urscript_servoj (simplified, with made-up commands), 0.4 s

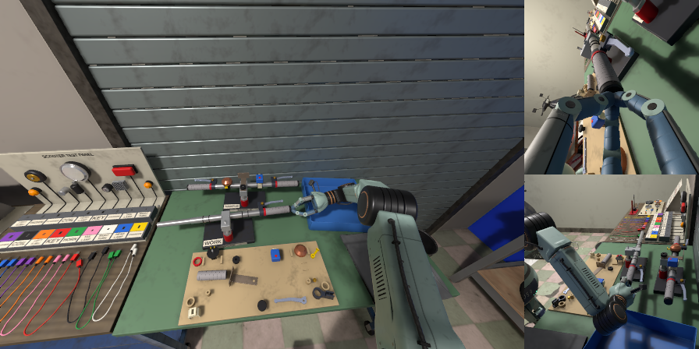R joints 17 66 61 64 97 40, 562 48 118, -11 96 -26, 4 -25 -97, 0, tips 0 -3 144, 4 6 146, -6 5 146. Torso joints 279. Base. Camera 58 204 740, 77 -2 -64, -3 -100 0
servoj([0.2956, 1.1466, 1.0687, 1.1257, 1.6878, 0.6959])
rq_move(255)
set_thumb([0.000, -0.003, 0.144])
set_index([0.004, 0.006, 0.146])
set_middle([-0.006, 0.005, 0.146])
set_torso([0.279])
set_base([0.000, 0.000, 0.0000])

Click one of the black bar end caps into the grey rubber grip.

servoj([0.2904, 1.1400, 1.0782, 1.1224, 1.6842, 0.6894])
rq_move(215)
set_thumb([0.000, 0.010, 0.135])
set_index([-0.018, -0.010, 0.129])
set_middle([0.015, -0.009, 0.129])
set_base([0.000, 0.000, 0.0008])
